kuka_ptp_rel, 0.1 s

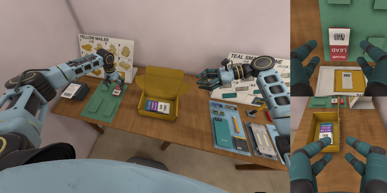R joints 49 41 -34 71 106 -87 17, 555 -188 219, 1 82 -58, 100 -2 0, 25, tips 18 -21 131, 19 21 131, -19 21 131, -19 -20 131. L joints 68 48 -78 75 77 -81 -64, 543 309 82, 0 0 -100, 2 100 0, 76, tips 18 46 131, 19 -47 131, -19 -47 131, -19 46 131. Torso joints 742. Base. Head 12 55. Camera 125 15 628, 56 12 -82, 21 -98 0

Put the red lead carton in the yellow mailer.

R: PTP_REL {A1 0.03, A2 -0.02, A3 -0.01, A4 -0.06, A5 -0.01, A6 -0.02, A7 -0.02}
R: GRIP(25.7)
L: PTP_REL {A1 -0.72, A2 -0.95, A3 -0.25, A4 -1.73, A5 -0.33, A6 1.11, A7 -0.67}
L: GRIP(70.5)
L: SET_thumb({thumb_x 0.0, thumb_y -4.8, thumb_z 0.0})
L: SET_index({index_x 0.0, index_y 4.7, index_z 0.0})
L: SET_middle({middle_x 0.0, middle_y 4.9, middle_z 0.0})
L: SET_ring({ring_x 0.0, ring_y -4.7, ring_z 0.0})
